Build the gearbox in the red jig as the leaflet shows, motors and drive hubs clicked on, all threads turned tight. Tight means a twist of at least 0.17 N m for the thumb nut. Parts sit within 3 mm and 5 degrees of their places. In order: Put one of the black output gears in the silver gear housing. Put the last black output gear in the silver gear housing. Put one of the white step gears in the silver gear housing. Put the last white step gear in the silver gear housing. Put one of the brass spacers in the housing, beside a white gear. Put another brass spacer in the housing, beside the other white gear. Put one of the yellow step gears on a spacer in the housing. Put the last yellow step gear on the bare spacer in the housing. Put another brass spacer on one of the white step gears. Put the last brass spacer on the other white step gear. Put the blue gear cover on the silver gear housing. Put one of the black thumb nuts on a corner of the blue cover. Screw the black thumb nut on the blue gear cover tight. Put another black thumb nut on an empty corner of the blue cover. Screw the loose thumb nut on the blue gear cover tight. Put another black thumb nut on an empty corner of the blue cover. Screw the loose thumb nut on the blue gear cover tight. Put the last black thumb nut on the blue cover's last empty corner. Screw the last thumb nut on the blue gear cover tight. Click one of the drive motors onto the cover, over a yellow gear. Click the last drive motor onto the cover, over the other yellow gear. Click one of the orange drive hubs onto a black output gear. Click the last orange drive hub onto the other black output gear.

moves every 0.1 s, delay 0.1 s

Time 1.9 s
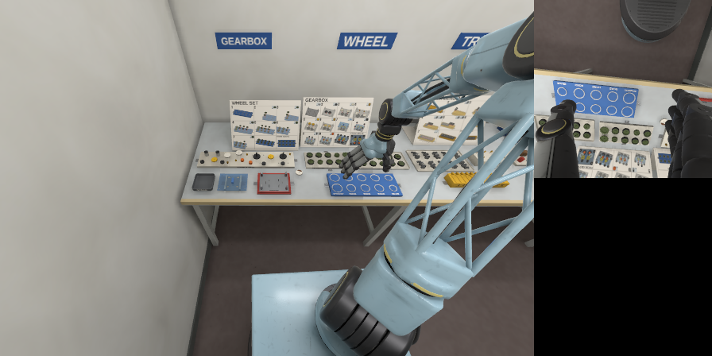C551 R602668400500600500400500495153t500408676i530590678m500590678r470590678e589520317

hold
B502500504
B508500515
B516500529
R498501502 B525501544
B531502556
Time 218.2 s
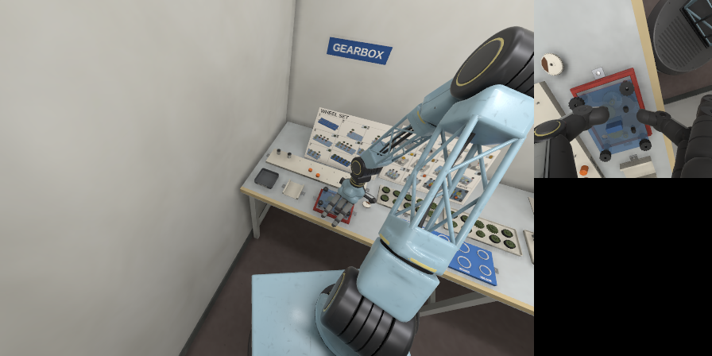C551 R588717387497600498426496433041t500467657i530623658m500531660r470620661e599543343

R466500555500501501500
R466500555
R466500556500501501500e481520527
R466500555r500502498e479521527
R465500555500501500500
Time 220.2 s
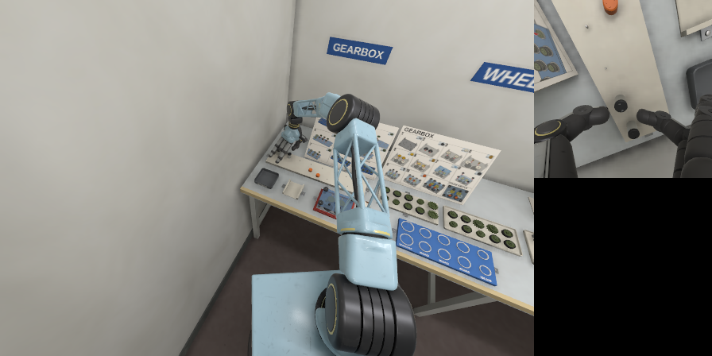C551 R530719479494600494423492437041t500467658i530623659m500531660r470622659e561596385

hold
R502506500501499501500t500504500i500502498m500497500r500502498
R502512500t500505500m500495500
R502517499
R500516500t500504500m500495500
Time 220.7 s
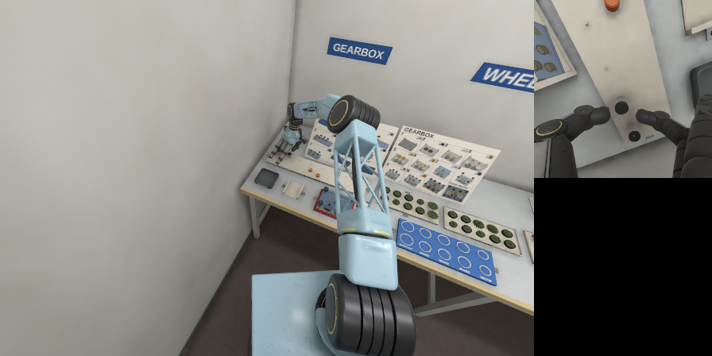C551 R531722480494600495423492436036t500470658i530622659m500529660r470622660e562597386

R500513499m500495500
R500508499t500502500
R500503500t500503500m500495500
Rt500503500m500496500
Rt500504500m500496500
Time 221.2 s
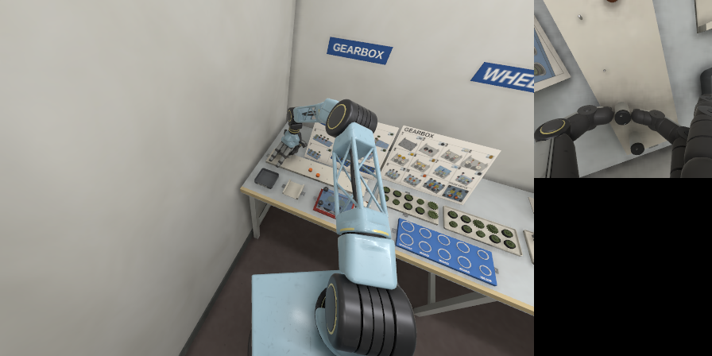C551 R531727480494600495423492436026t500473658i530622660m500522660r470621660e561600387

Rt500504500m500495500
Rt500501499m500496499
Rt500506496i500499500m500488494r500499500
Rt500511493i500496503m500480488r500496503
R501499500t500513492i500493506m500479487r500493505
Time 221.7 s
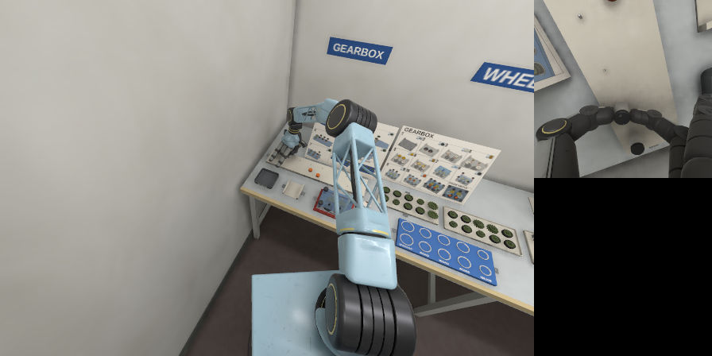C551 R531727480494600495423492436019t500476658i530619662m500518659r470619662e561600386

R501494500t500515493i500494505m500478488r500494504
R500488500i500495503r500496503
R501479499i500496503
R502473496t500514493i500497502r500501499
R507469489
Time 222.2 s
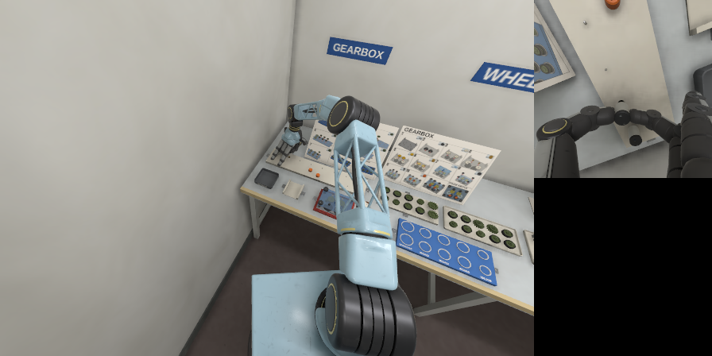C551 R531722479494600496423492436017t500477657i530607671m500518659r470608670e562597386

R513470480
R522479468
R529489458i500499501
R534497451
R534499449
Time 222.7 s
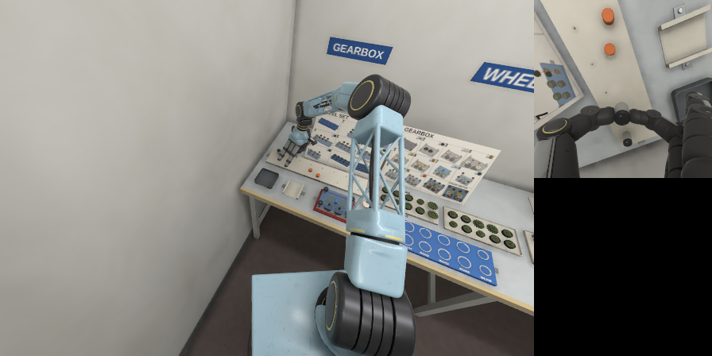C551 R541711465494600496423493436017t500477657i530608670m500518659r470603673e571578378

R534499449i500500499r500505497
R534499449
R535499449
R535500449
R534500450
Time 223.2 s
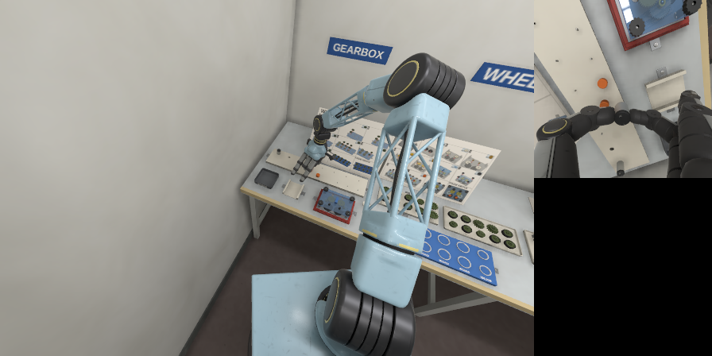C551 R558711438494600496423493436017t500477657i530602674m500518659r470608671e584561365

R534500450
R534499450
R533499451
R528502457
R523505466
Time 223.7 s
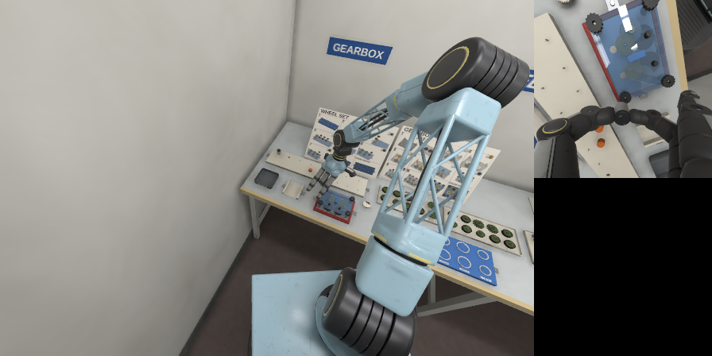C551 R574711415494600496423493436017t500477657i530602674m500518659r470608670e595550352

R515509478
R509509488
R503508495
R500505499
hold
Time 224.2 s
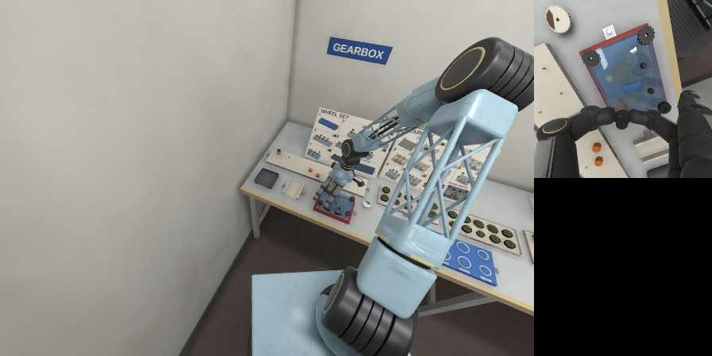C551 R581715404494600496423492436017t500477657i530602674m500518659r470608670e599548348

R500501500
hold
R500500500
hold
R500503501
R501506501
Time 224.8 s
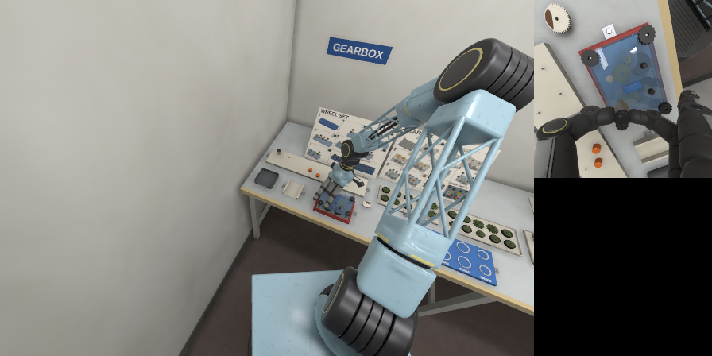C551 R581716405494600495423492436017t500477657i530602674m500518659r470608670e599549348

R501509501
R501509500
R500509500
R500508500
R500508500
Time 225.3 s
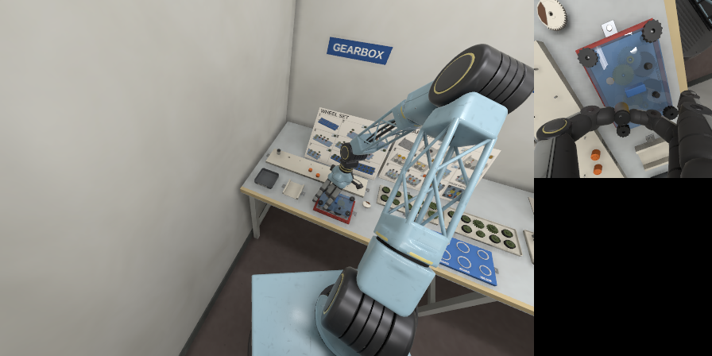C551 R582720405494600495423492436017t500477657i530602674m500518659r470608670e600552351

R500507499
R500508499
R500509499
hold
hold
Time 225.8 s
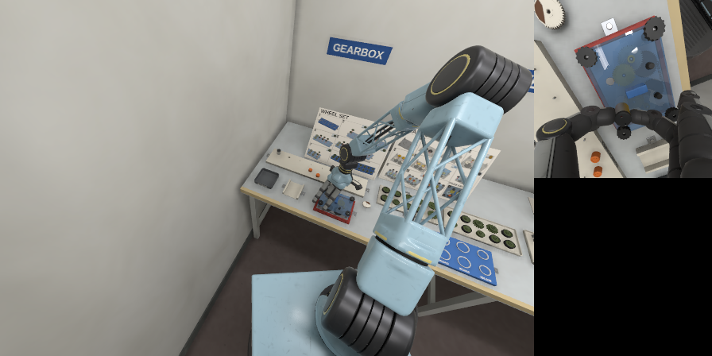C551 R582722406494600496423493436018t500478656i530602674m500519658r470608670e599553352

R500503499
R500499499
R500496499
R500495499
hold
